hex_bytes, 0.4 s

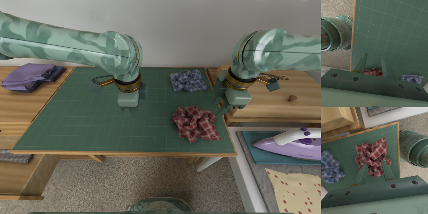R 203 332 259, -1 100 6, -1 6 -100, 38. L -85 337 255, -1 100 5, 1 -5 100, 41. Base. Head 0 52. Camera 1282, 0 78 62, 100 0 0

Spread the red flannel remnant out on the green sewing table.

92482996479981A7FEA684667B296885C80B7FEA14800800800800800
